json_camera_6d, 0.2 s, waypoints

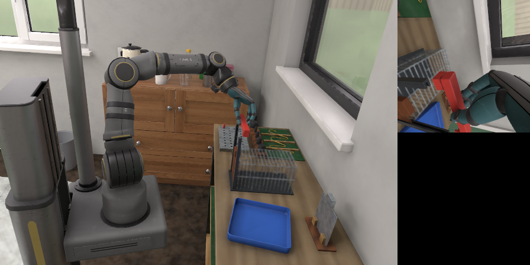R 147 -35 993, -6 99 -13, 100 6 1, 13, tips 10 28 106, 18 53 107, 4 53 108. Base. Camera 621, 6 -90 -43
{"arm": {"position": [0.147, -0.035, 0.993], "rotation": [-0.013, 0.129, 0.992, 0.998, 0.057, 0.006], "gripper": 0.013, "thumb": [0.010, 0.028, 0.106], "index": [0.018, 0.053, 0.107], "middle": [0.004, 0.053, 0.108]}, "base": [0.000, 0.000, 0.000]}

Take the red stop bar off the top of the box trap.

{"arm": {"position": [0.199, -0.017, 1.002], "rotation": [0.047, 0.141, 0.989, 0.998, 0.029, -0.052], "gripper": 0.000, "thumb": [0.011, 0.050, 0.098], "index": [0.017, 0.042, 0.104], "middle": [0.004, 0.042, 0.104]}, "base": [0.000, 0.000, 0.000]}
